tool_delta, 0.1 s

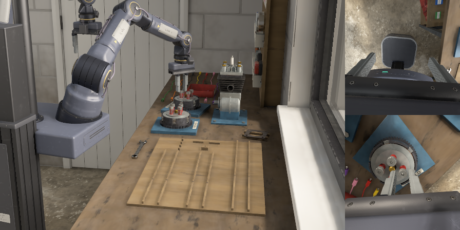R 41 564 2094, 0 100 0, -87 0 -50, 25. L -347 377 1996, 0 100 0, 94 0 -33, 110. Base. Camera 668, 0 31 95, 100 0 0

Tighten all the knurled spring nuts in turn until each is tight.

R500500508500500501500 L500500500500500500500 B500500500
